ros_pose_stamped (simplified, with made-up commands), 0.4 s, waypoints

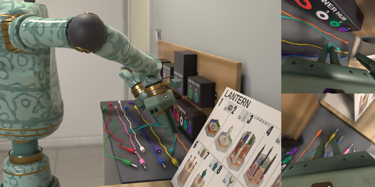R 495 -355 99, 32 -27 -91, -65 -76 0, 23. L 500 -174 76, 44 -45 -78, 4 -86 51, 13. Base. Camera 230 -1344 442, 16 96 -21, 99 -17 0
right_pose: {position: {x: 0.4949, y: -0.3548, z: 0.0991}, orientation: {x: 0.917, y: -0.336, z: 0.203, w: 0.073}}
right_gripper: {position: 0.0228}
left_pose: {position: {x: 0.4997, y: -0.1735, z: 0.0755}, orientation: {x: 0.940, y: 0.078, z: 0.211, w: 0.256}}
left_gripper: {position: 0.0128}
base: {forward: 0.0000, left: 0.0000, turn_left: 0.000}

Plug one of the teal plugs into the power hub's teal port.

right_pose: {position: {x: 0.4952, y: -0.3545, z: 0.0985}, orientation: {x: 0.917, y: -0.335, z: 0.203, w: 0.073}}
left_pose: {position: {x: 0.5134, y: -0.1792, z: 0.0691}, orientation: {x: 0.939, y: 0.062, z: 0.210, w: 0.264}}
left_gripper: {position: 0.0003}
base: {forward: -0.0001, left: -0.0001, turn_left: 0.000}
